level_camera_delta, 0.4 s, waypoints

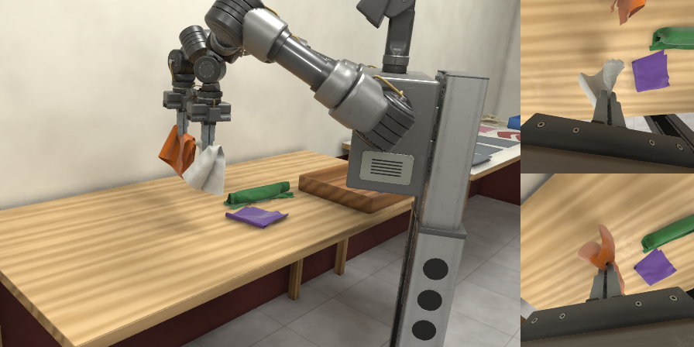R -217 304 1434, 0 100 0, 88 0 47, 2. L -123 306 1270, 0 100 0, 88 0 47, 3. Base. Camera 1346, 2 28 96, 100 -7 0

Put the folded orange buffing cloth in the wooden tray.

R500500500500500500498 L500500500500500500497 B497500469
